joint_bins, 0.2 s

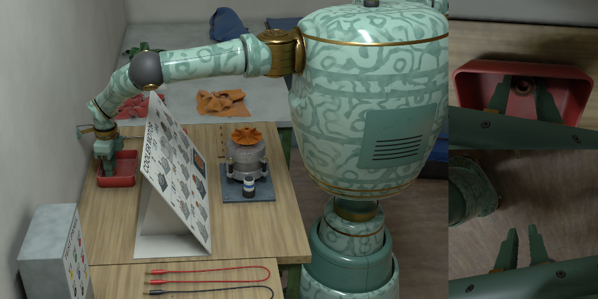R joints 98 44 -95 117 121 -103 31, 423 -171 196, 0 0 -100, 96 -28 0, 16. L joints 94 90 -131 71 123 -56 59, 271 678 16, 0 0 -100, 94 -34 0, 33. Torso joints 330. Base. Camera -1140 641 946, 83 -18 -53, -22 -98 -1

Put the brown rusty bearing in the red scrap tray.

128 128 128 128 128 128 128 38 127 128 128 128 128 129 128 102 128 128 128 128
